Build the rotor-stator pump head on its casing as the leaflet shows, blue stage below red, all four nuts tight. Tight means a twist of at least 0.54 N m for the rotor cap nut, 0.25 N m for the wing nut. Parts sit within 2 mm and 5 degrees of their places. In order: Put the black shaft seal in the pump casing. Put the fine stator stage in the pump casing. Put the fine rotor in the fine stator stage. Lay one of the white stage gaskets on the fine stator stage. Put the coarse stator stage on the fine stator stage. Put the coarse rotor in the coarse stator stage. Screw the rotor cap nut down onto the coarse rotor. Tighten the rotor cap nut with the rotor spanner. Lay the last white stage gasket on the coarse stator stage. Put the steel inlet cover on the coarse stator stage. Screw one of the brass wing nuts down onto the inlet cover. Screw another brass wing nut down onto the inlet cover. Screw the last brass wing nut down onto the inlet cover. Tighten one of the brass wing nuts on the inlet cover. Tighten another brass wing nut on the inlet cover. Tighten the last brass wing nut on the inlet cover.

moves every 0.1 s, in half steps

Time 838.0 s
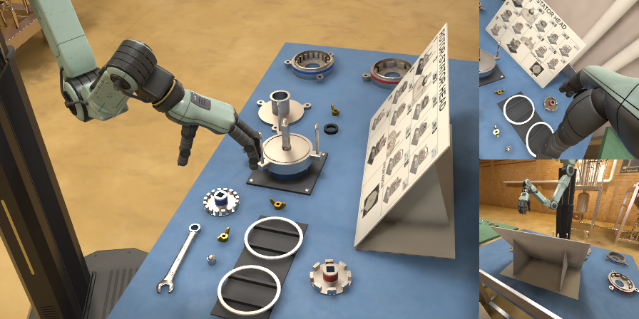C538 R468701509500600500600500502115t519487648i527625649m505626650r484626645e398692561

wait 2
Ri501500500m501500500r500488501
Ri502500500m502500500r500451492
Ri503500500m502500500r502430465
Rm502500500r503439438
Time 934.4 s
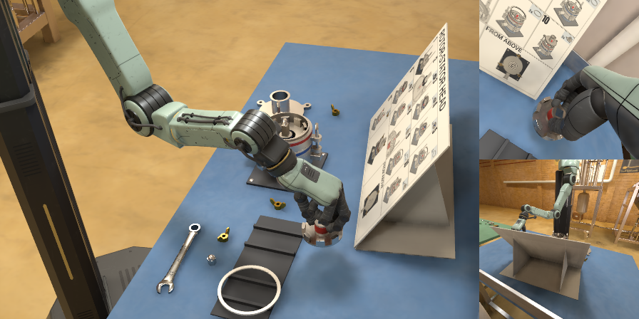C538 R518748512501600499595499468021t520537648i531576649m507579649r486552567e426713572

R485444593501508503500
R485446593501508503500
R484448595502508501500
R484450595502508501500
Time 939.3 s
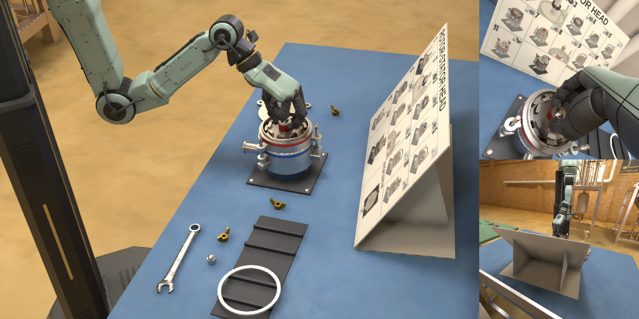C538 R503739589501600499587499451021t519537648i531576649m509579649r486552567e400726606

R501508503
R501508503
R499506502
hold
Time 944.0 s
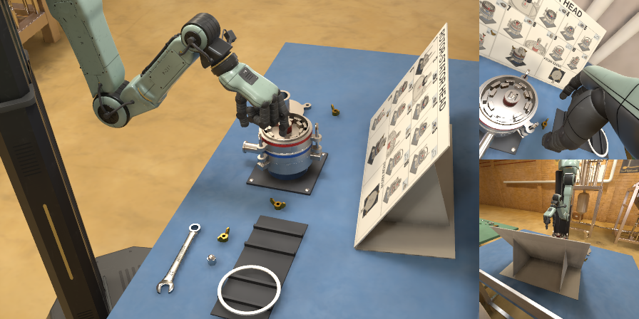C538 R489728566500600501587500450050t519510649i520606650m508553590r486548579e400726602

R444516414499502502500t500511500i500489500
R444518414t500510500i500489500
R444520414499502502500t500509500i500489500
R446524415t500509500i500489500
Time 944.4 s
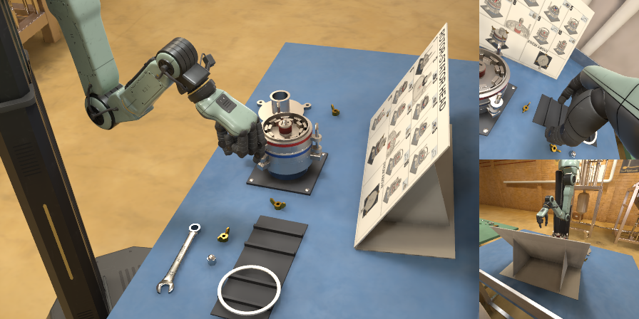C538 R476732547500600501586501450031t519522649i520593650m508553590r486548579e395726601

R446526415498504499500t500509500i500489500
R446530415t500508500i500489500
R446532418499502502500t501506499i501492499m500500499r500500499
R446536418499502502500t500498500i499500500m500500501r500500501
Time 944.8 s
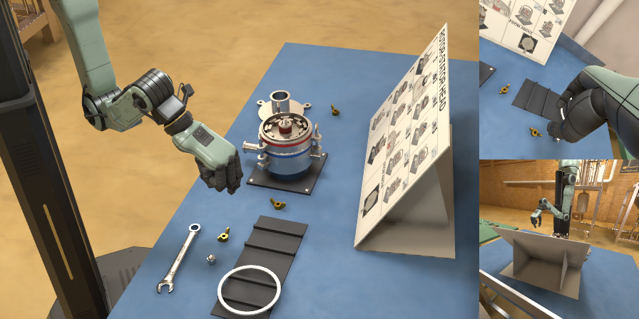C538 R464739528500600501586500448016t520532648i520581649m508552589r486548579e393726599

R448540419t500500501i500499500m500500501
R451548425497502501500t500506499i500494499m500500499r500501500
R456554433t502522494i503479494m500500496r500500497
R466554448499502502500t500501500i500500501m499500500r500500499
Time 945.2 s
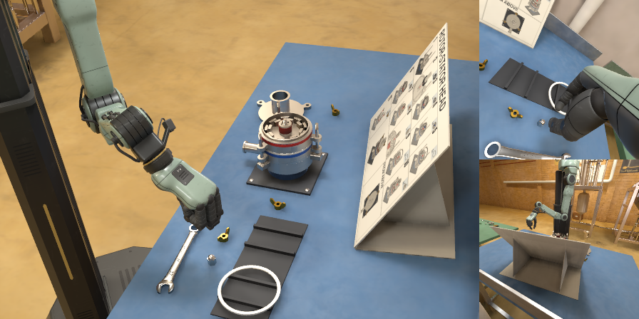C538 R454750512500600501585500448000t520542646i522570647m508552587r486549578e393726596

R480548470i499506502m500500502r500500501
R492534486497502501500r500500502
R499516497
hold
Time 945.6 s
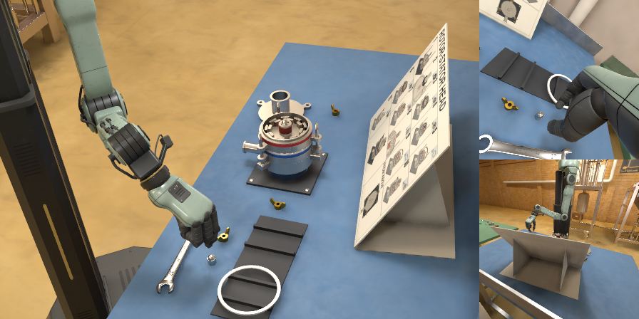C538 R452756509500600501585500447014t519532649i520580650m508553590r486548580e392726596

hold
R500498500
hold
R500502500
R505512503500496500500
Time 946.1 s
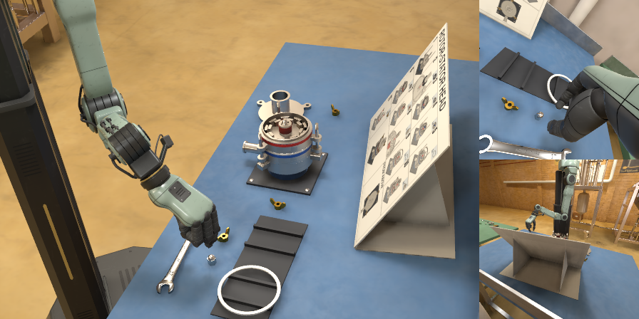C538 R452756509500600500585500447015t519532649i520580650m508553590r486548580e392726596

R513524505500494500500
R518538506500490500500
R519548507500488500500
R516552505498490499500
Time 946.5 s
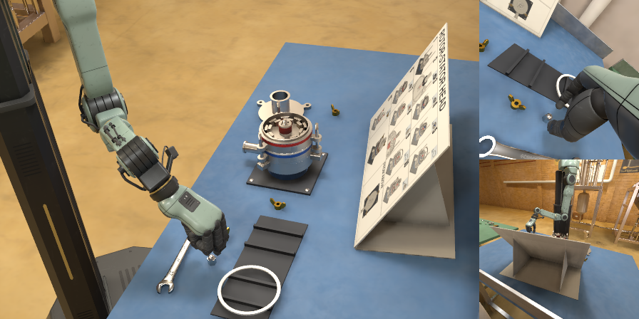C538 R456766510500600500589501454015t519532649i520580650m508553590r486548580e392726596

R508550502498494499500
R502538501
R499526502
R499514502500500500500
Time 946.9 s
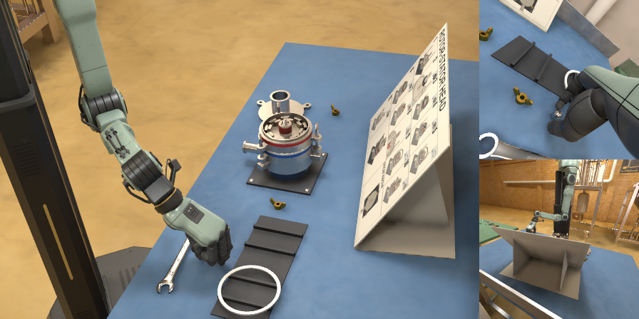C538 R457773510500600500589500455015t519532649i520580650m508553590r486548580e392726597

hold
hold
Rt500506500i500497500
Rt500507500i501493500
Rt500507500i501490500
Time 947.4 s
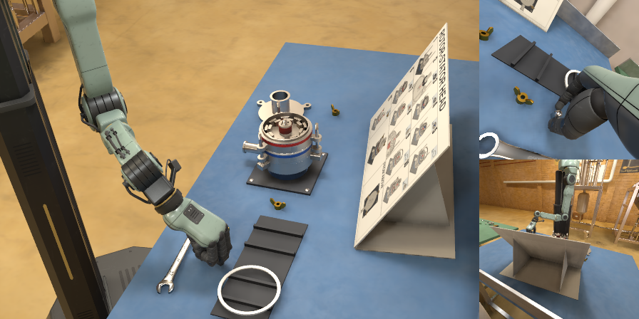C538 R457773510500600500589500455007t519538649i521576650m508552590r486548580e392726597

Rt500506500i501495500
Rt500505500i501495500
Rt500503499i500497499m500500499
Rt501507497i501492497m500500497r500500497
Rt501512496i502487496m500499496r500500496
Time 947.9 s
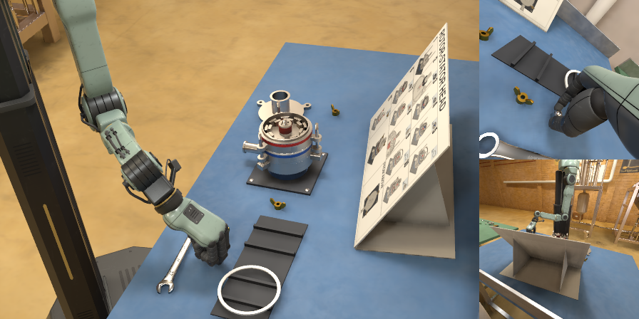C538 R457773511500600500589500455003t520540649i521572650m508553589r486548579e392726597

Rt501513496i502487496m500500496
Rm500500496r500500496
Rm500500496
Rm500500496r500500497
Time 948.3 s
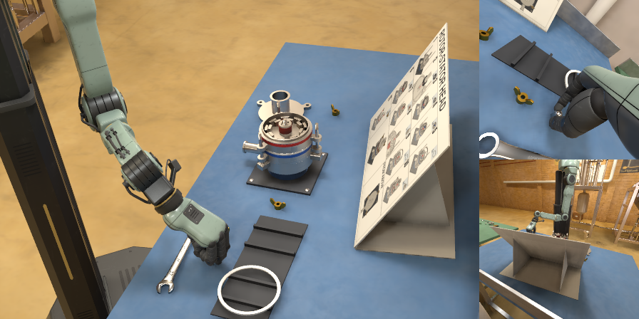C538 R457773511500600500589500455002t519541649i521571650m508553584r486549574e392726597

Rm500500496r500501497
R498492499
R500480500m500500496r500501497
R504460505
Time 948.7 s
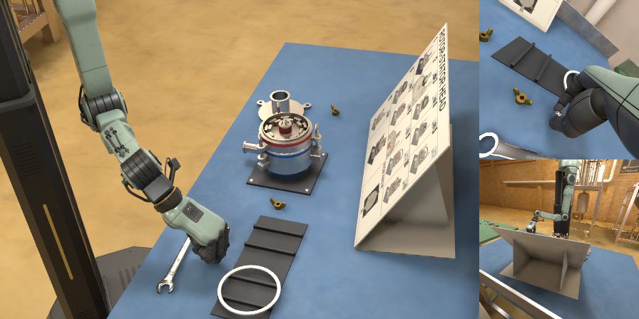C538 R456771510500600500589500455002t519541649i521571650m508553580r486550571e392726597

R509440512500498500500t502512496m500501497r500501497
R518428529
R529426549500498500500
R540430563502496501500m500501499r500501499
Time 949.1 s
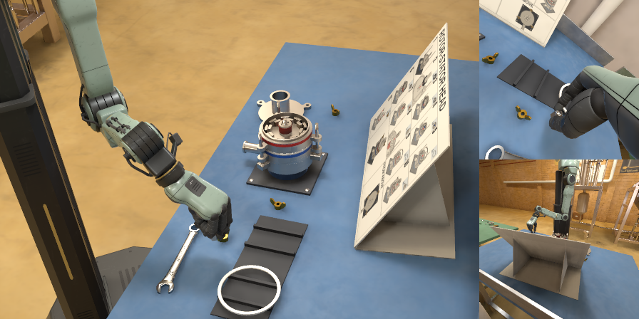C538 R460757517500600499590500456003t519541648i521571650m508554577r486551568e392726598

R543436569
R545442573500498500500
R548448577500496500500
R549448579
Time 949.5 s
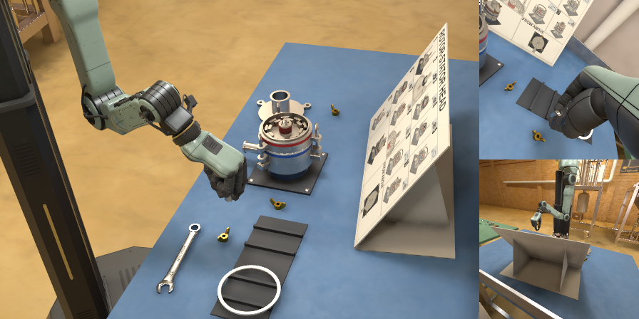C538 R470743533499600499591500458003t519541648i521571650m508555576r486551567e393726601

R549452579503498499500
R549456579503496499500
R550458580
R552460581
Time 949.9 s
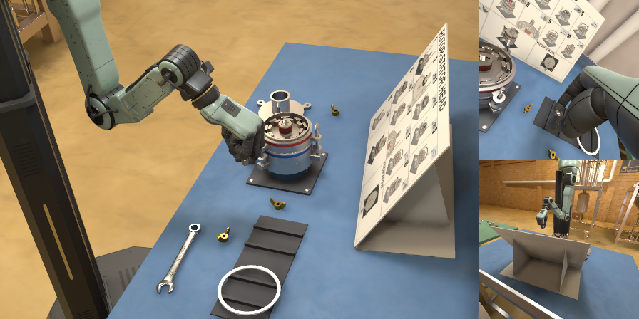C538 R481733551499600499592500460003t519541648i521571650m508555576r486551567e396726601

R551462583503496499500
R553466584
R553472584
R553480587500496500500
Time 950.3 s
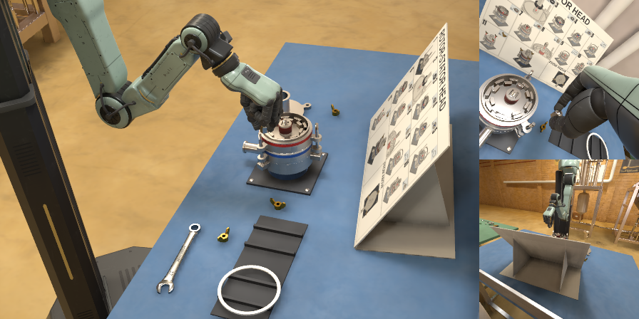C538 R493726570500600500592500461003t519541648i521571650m508555576r486551567e403725601

R553488587
R546502576503496499500
R534522557
R521534535
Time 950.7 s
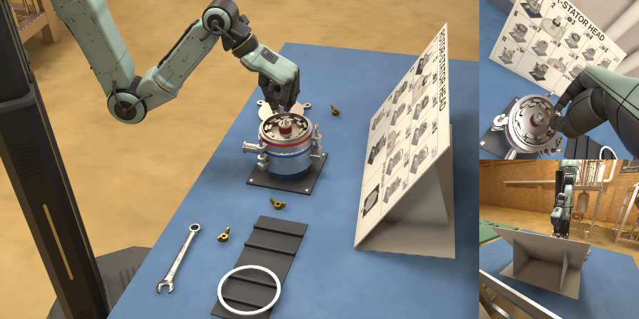C538 R503726587499600500593501464003t520541648i521571650m508555576r486551567e408724603

R508534514
R502524501
hold
R500502500
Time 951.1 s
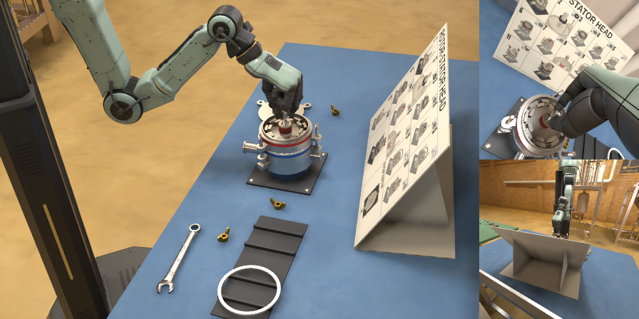C538 R504732589499600500593501464003t520541648i521571650m508555576r486551567e406725604

hold
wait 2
R500502500
R500504500
R500504500
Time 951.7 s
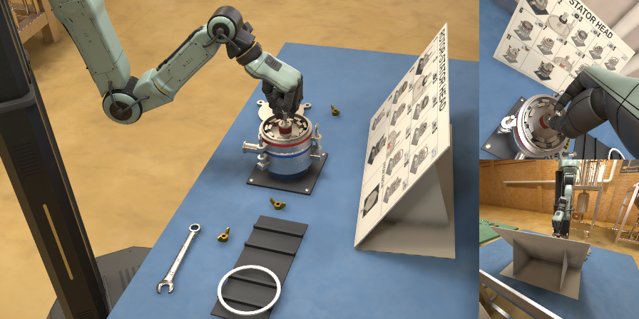C538 R504732589500600500593500464003t520541648i521571650m508555576r486551567e405725604

R500506500
R498508499
R498508499
R500508500
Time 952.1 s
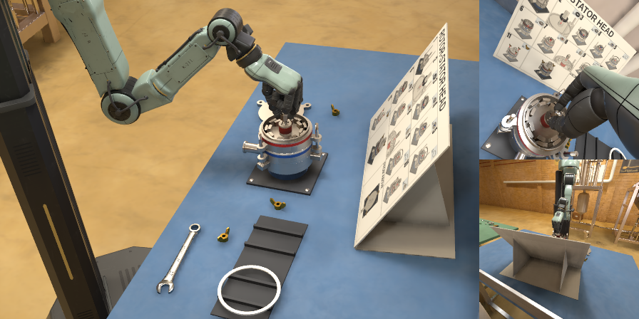C538 R504734589500600500593500464003t520541648i521571650m508555576r486551567e404725604

R499510502
R499510502
R499508502
hold
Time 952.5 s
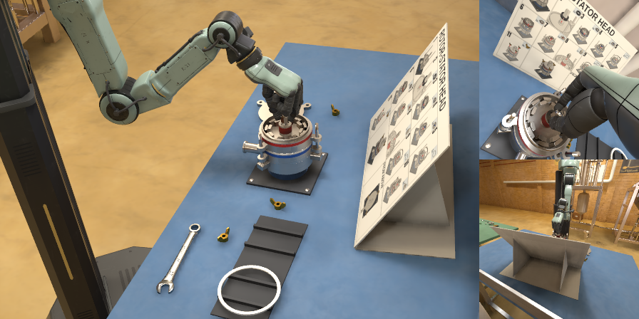C538 R504735589500600500593500464003t519541648i521571650m508555576r486551567e403725605

R500500500500500500500
hold
hold
R499500502
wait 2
